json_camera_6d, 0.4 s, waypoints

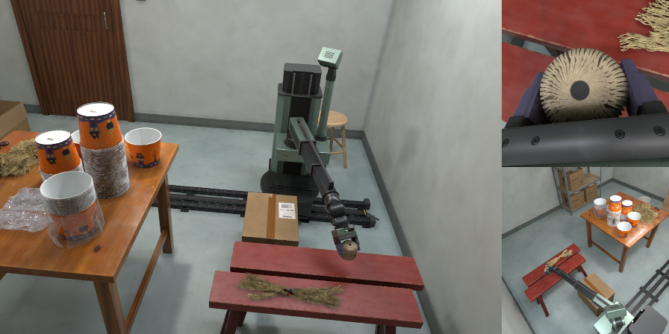R 444 377 1672, 24 94 -23, -93 16 -33, 71. Base. Camera 1797, 5 -84 -54
{"arm": {"position": [0.444, 0.377, 1.672], "rotation": [0.277, -0.291, -0.916, -0.930, 0.159, -0.331], "gripper": 0.071}, "base": [0.000, 0.000, 0.000]}

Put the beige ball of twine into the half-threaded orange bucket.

{"arm": {"position": [0.449, 0.287, 1.615], "rotation": [0.277, -0.291, -0.916, -0.930, 0.159, -0.331], "gripper": 0.062}, "base": [0.000, 0.000, 0.000]}
